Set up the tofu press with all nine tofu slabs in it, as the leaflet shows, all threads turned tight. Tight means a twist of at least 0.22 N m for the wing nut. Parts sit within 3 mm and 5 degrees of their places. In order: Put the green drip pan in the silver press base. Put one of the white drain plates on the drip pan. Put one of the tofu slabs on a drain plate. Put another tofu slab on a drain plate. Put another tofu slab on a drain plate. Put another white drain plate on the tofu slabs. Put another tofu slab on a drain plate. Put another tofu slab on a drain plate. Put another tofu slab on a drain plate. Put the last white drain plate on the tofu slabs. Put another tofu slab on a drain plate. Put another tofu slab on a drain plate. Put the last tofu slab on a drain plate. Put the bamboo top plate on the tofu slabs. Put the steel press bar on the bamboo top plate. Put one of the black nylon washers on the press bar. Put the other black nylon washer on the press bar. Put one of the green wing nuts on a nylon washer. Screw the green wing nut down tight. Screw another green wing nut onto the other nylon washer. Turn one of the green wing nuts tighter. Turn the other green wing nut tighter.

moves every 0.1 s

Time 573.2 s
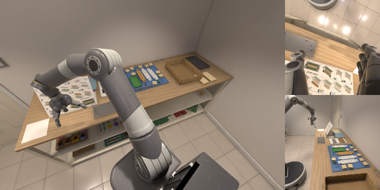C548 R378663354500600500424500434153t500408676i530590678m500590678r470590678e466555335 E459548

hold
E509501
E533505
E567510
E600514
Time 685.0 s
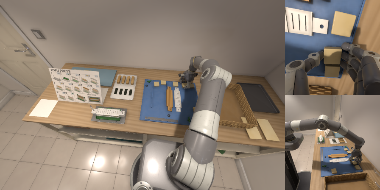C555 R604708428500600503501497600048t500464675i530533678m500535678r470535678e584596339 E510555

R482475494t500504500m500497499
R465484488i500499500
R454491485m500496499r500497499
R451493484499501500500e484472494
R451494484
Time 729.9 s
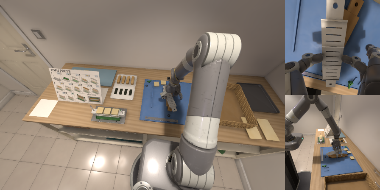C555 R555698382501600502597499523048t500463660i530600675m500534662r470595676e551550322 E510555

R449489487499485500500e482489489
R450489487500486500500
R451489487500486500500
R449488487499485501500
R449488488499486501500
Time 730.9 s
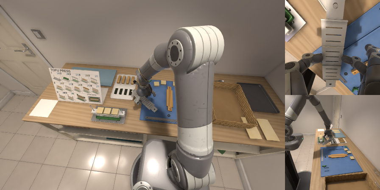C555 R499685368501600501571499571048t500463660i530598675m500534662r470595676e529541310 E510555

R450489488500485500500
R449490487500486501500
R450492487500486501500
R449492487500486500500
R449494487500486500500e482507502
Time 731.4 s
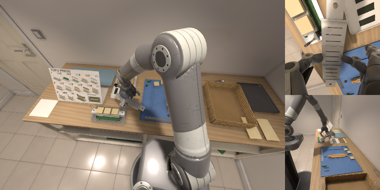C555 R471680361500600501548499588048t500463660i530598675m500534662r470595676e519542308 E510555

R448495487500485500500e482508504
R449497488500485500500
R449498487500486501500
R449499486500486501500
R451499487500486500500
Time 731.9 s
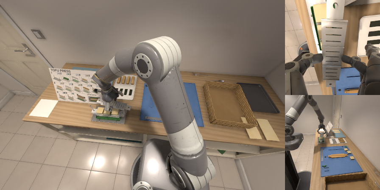C555 R443679354500600501522499597048t500463660i530598675m500534662r470595676e507548310 E510555

R460499490501489500500
R472500493501492501500
R486499496500496501500
hold
hold
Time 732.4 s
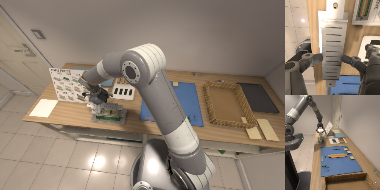C555 R430679351500600502510498600048t500463660i530598675m500534662r470595676e500552310 E510555

hold
hold
hold
R501500500
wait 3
R500504500
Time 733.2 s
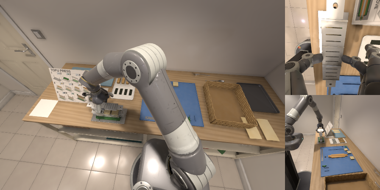C555 R430679351500600502510499599048t500463660i530598675m500534662r470595676e500552310 E510555

R500509500
R500510500
R500509500
R500510500
R500513500
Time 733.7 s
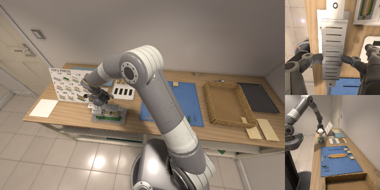C555 R430684351500600501510499600048t500463660i530598675m500534662r470595676e499555312 E510555

R500519500
R501524500
R501524500
R500519500t500505499m500493498
R500511500t500502499m500498499
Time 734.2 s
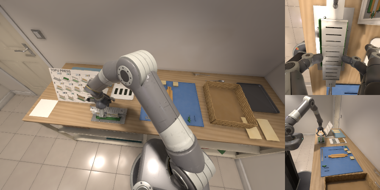C555 R430696351500600501510499599048t500463660i530598675m500534662r470595676e495561315 E510555

R500504500t500499501m500501501
Rt500498504m500502504
Rt500497505m500504506
Rt500496505
Rm500502504
R500498500
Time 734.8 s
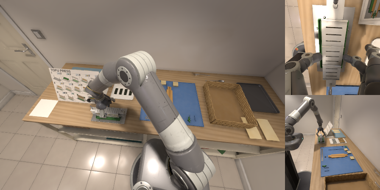C555 R430697351500600502510498599056t500459666i530598675m500538668r470595676e495561315 E510555

R501488500m500500501
R503478501i500502499m500499500r500502499
R513474506i500514492m500500499r500515492
R526477513i500520487m500501499r500520489
R535481520i500518487r500522486
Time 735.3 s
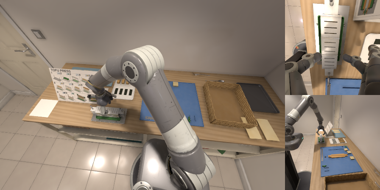C555 R436687354499600502510498599057t500459666i530609669m500538669r470607670e501554313 E510555

R539484522t500499500i500513489r500515489
R540486522500500499500i500509493m500501500r500510492e528489503
R540487521i500506495r500506495
R540486521r500504497
R541486522500501500500i500501499r500502498
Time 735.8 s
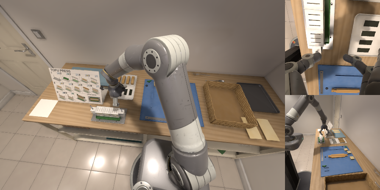C555 R457678366500600502510498600059t500458666i530624658m500540668r470623658e516547314 E510555

R540486521
R538487520
R530490516500500499500
R520493512
R510496506
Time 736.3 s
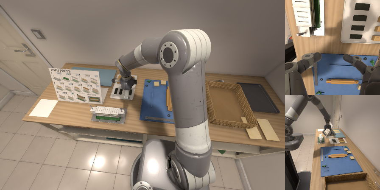C555 R475672375500600502510498599059t500458666i530625657m500540668r470624657e526544313 E510555

hold
hold
hold
hold
hold
Rt500493505i500495504m500507504r500496504
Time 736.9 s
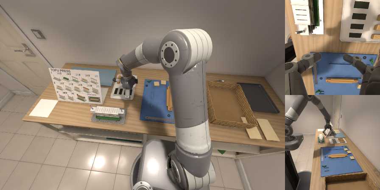C555 R476672376500600502511498599059t500458666i530625657m500540669r470624657e526544313 E510555

Rt500477511i500485511m500523510r500485511
Rt500464512i500474518m500534511r500475517
Rt500457506i500473517m500541506r500472517
Rt500469500i500479511r500479511
Ri500488506
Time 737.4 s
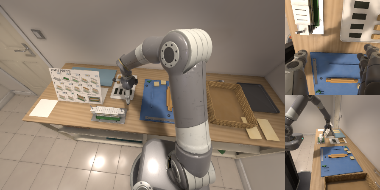C555 R476672376500600502511498599153t500411677i530594677m500587679r470594677e526544313 E510555

Rt500493497m500506498
Rt500497499i500498501
R502500501t500502499i500495500m500498499r500495500
R511503506t500512500i500487500m500488500r500487500
R523507512m500488500r500488500
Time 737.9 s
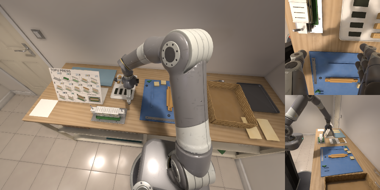C555 R479673378500600502510498599144t500415677i530582679m500582679r470582678e527544313 E510555

R534510518501501500500t500510500i500489500m500489500r500488500
R541511522t500508500i500489500m500489500r500488500
R544512524t500506500i500489500m500489500r500488500
R545512524t500506500i500489500m500489500r500488500
R544513524501501500500t500506499i500489500m500489500r500488500
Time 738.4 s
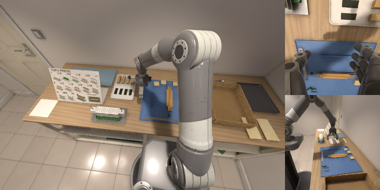C555 R502679390500600503512497599117t500426677i530566678m500566678r470565678e535547319 E510555

R544512524t500507499i500489500m500489500r500488500
R544512523t500508499i500489500m500489500r500488500
R544512523t500509500i500489500m500489500r500488500
R544513523501501500500t500510500i500489500m500488500r500488500
R544512524t500511500i500489500m500488500r500495500e523514512
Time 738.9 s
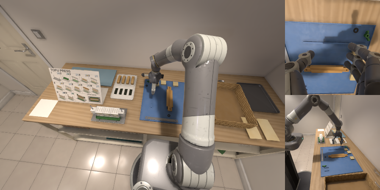C555 R526686403500600504513496599089t500437676i530550678m500549678r470547678e546554326 E510555

R544512524t500511500i500495500m500495500r500495500e523516512
R544512524501500500500t500511500i500495500m500495500r500496500e522517512
R544513524502500499500t500510500i500496500e521518511
R543512523t500505500i500499500m500499500r500499500
R543512523501501500500i500497500m500497500r500497500
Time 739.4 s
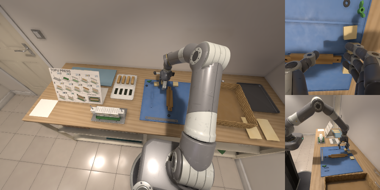C555 R550693416501600505513495599070t500450676i530544678m500543678r470543678e558564333 E510555

R544512524t500503500i500499500m500499500r500499500
R544513524t500505500
R544513523502501500500
R543512523t500502500i500499500m500499500r500499500
R541511522t500505499i500497499m500497499r500497499
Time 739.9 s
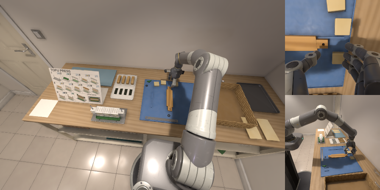C555 R574700429500600506514494599065t500453676i530543679m500542678r470542678e569579339 E510555

R534510518501500499500t500502500i500500499m500501500r500501500
R524507513m500501500r500501500
R512503506
hold
hold
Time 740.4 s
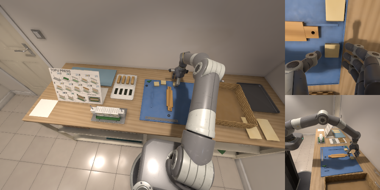C555 R583703433501600507514493599064t500455676i530543678m500542678r470542678e573588342 E510555

hold
R500505500
R500510501
R500509500
hold
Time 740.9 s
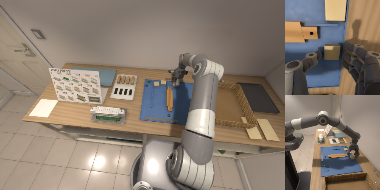C555 R583706433501600507514493599064t500455676i530543678m500542678r470542678e573590342 E510555

R500499500
hold
hold
R500502500
R500503500500501500500
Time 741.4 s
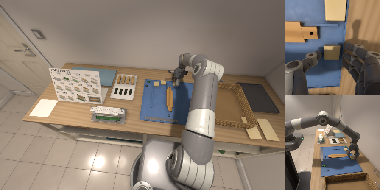C555 R583706434501600507514493599064t500455676i530543678m500542678r470542678e573590342 E510555

R500505500
R500505500
R500505500
R500505500
R500505500
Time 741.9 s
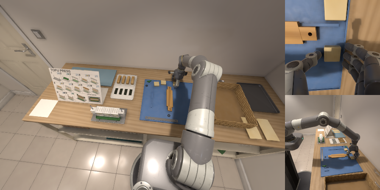C555 R583709434501600507515493599064t500455676i530543678m500542678r470542678e573592343 E510555

R500505500t500504500i500496501m500496500r500496500
R500505500t500505500m500495500r500495500
R500504500t500505500i500495500m500495500
R500502500t500505500i500495500m500495500r500495500
Rt500505500i500495500m500495500r500495500
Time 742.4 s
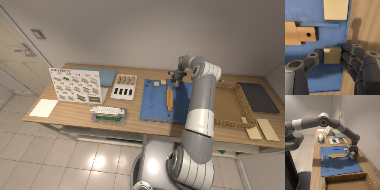C555 R583711434501600507515493599053t500461676i530537678m500536678r470537678e573593343 E510555

Rt500501500i500499500m500499500r500499500
Rt500504499i500498500m500498500r500498500
Rt500504499
Rt500505499m500497500r500498500
R500498500i500498499m500497499r500498499
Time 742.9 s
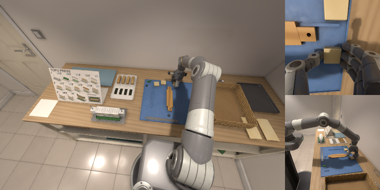C555 R583711434501600507515493599049t500463676i530535678m500535678r470535678e573593343 E510555

R500487500r500497499
R497475498m500496499
R482473491
R466480482t500504499m500497500r500498500
R457486478500499500500
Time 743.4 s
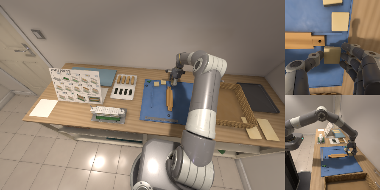C555 R573700428501600508515492599047t500464676i530533677m500534678r470534678e570581340 E510555

R455489477
R455490476e483473490
R454490476
R454490476499499500500
R454489476
